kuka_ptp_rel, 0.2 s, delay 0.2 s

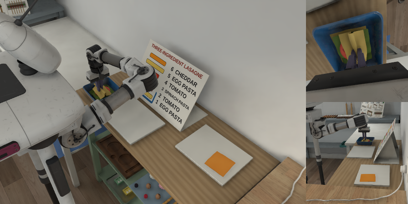R joints 8 104 -92 110 -78 84 14, 556 347 895, 1 1 -100, -100 4 -1, 6. Torso joints 583. Camera 10 -772 1848, 48 59 -65, 78 -63 0

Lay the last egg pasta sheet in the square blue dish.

PTP_REL {A1 -0.01, A2 -0.17, A3 -0.25, A4 0.00, A5 -0.21, A6 -0.17, A7 -0.03}
GRIP(41.9)
